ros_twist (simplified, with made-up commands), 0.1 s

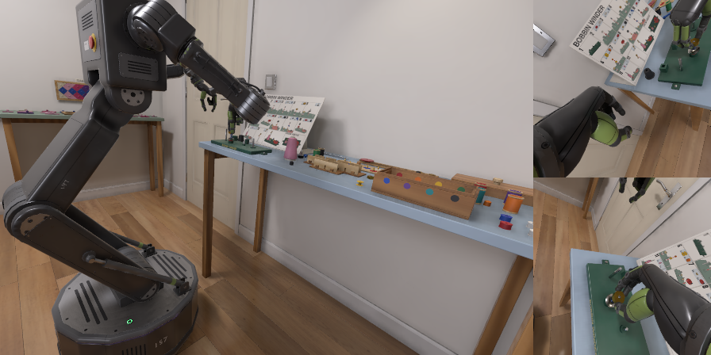R 459 -25 875, 1 1 -100, 63 78 1, 16, tips 12 32 123, 24 63 125, 5 63 125, -10 43 56, -22 41 51. L 524 262 955, 1 0 -100, -77 64 0, 13, tips 15 -27 124, 15 -67 125, 6 -44 74, -10 -41 66, -21 -40 60. Base. Camera -280 -934 1005, 72 64 -28, 68 -72 9

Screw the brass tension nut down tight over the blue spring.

right_twist: {linear: {x: 0.000, y: 0.000, z: 0.000}, angular: {x: -0.03, y: 0.02, z: -0.64}}
right_gripper: {position: 0.001}
right_thumb: {thumb_x: 0.000, thumb_y: 0.000, thumb_z: 0.000}
right_index: {index_x: 0.000, index_y: 0.000, index_z: 0.000}
right_middle: {middle_x: 0.000, middle_y: 0.000, middle_z: 0.000}
right_ring: {ring_x: 0.000, ring_y: 0.000, ring_z: 0.000}
right_little: {little_x: 0.000, little_y: 0.000, little_z: 0.000}
left_twist: {linear: {x: 0.000, y: 0.000, z: 0.000}, angular: {x: 0.00, y: 0.00, z: 0.00}}
left_gripper: {position: 0.012}
left_thumb: {thumb_x: 0.000, thumb_y: 0.000, thumb_z: 0.000}
left_index: {index_x: 0.000, index_y: 0.000, index_z: 0.000}
left_middle: {middle_x: 0.000, middle_y: 0.000, middle_z: 0.000}
left_ring: {ring_x: 0.000, ring_y: 0.000, ring_z: 0.000}
left_little: {little_x: 0.000, little_y: 0.000, little_z: 0.000}
cmd_vel: {linear: {x: 0.000, y: 0.000}, angular: {z: 0.00}}
